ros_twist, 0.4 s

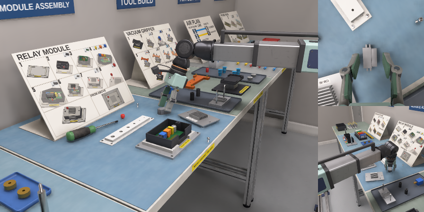R 285 -726 29, 33 -21 -92, -55 -84 0, 46. Camera 1189 -180 446, -78 -50 -37, -53 85 -1

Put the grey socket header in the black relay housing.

twist: {linear: {x: 0.001, y: -0.001, z: -0.003}, angular: {x: 0.00, y: 0.00, z: 0.00}}
gripper: {position: 0.046}
